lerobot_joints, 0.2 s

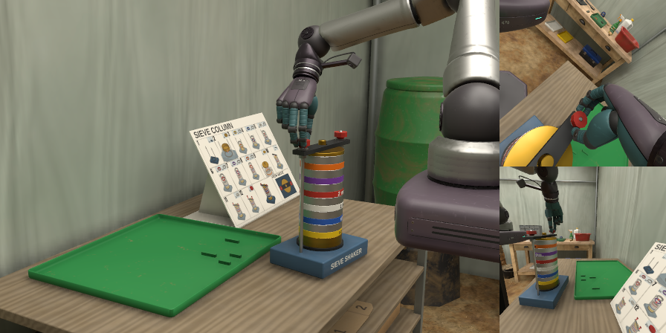R joints 75 51 68 91 -12 78 -104, 439 -140 306, 0 0 -100, -11 99 0, 28, tips 15 24 124, 24 67 125, 7 66 125, -10 40 66, -22 39 59. Torso joints 785. Base. Camera -113 1058 551, 48 -84 -23, -87 -50 0
{"j1.pos": 74.9, "j2.pos": 51.3, "j3.pos": 68.3, "j4.pos": 91.3, "j5.pos": -11.5, "j6.pos": 78.2, "j7.pos": -104.1, "grip.pos": 29, "thumb_x.pos": 15.3, "thumb_y.pos": 23.9, "thumb_z.pos": 124.3, "index_x.pos": 23.7, "index_y.pos": 66.9, "index_z.pos": 125.1, "middle_x.pos": 6.7, "middle_y.pos": 66.3, "middle_z.pos": 125.1, "ring_x.pos": -10.1, "ring_y.pos": 40.1, "ring_z.pos": 66.2, "little_x.pos": -21.6, "little_y.pos": 39.4, "little_z.pos": 59.2, "t1.pos": 785.0, "forward.pos": 0.0, "left.pos": 0.0, "turn_left.pos": 0.0}

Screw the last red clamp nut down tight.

{"j1.pos": 75.2, "j2.pos": 51.1, "j3.pos": 68.1, "j4.pos": 91.7, "j5.pos": -11.1, "j6.pos": 77.5, "j7.pos": -103.3, "grip.pos": 26, "thumb_x.pos": 15.2, "thumb_y.pos": 26.4, "thumb_z.pos": 123.7, "index_x.pos": 23.6, "index_y.pos": 66.2, "index_z.pos": 124.9, "middle_x.pos": 6.2, "middle_y.pos": 63.9, "middle_z.pos": 125.1, "ring_x.pos": -10.1, "ring_y.pos": 40.1, "ring_z.pos": 66.0, "little_x.pos": -20.8, "little_y.pos": 39.3, "little_z.pos": 58.5, "t1.pos": 785.0, "forward.pos": -0.1, "left.pos": 0.1, "turn_left.pos": 0.0}
